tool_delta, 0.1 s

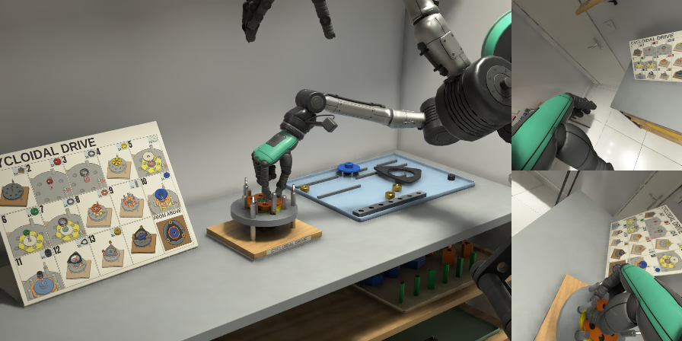R 38 647 1661, -1 100 0, -86 -1 -51, 1, tips 16 35 124, 17 57 126, 6 45 62, -10 43 56, -22 42 51. L 52 207 1199, 0 100 -1, 100 0 3, 96, tips 15 12 123, 21 -106 124, 4 -106 125, -13 -107 122, -28 -104 102. Base. Camera 1572, 0 34 94, 100 0 0

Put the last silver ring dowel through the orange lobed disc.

R500499505500500500499t501509497i501491497m500499501r500499500l500500500 L500500500 B500500500
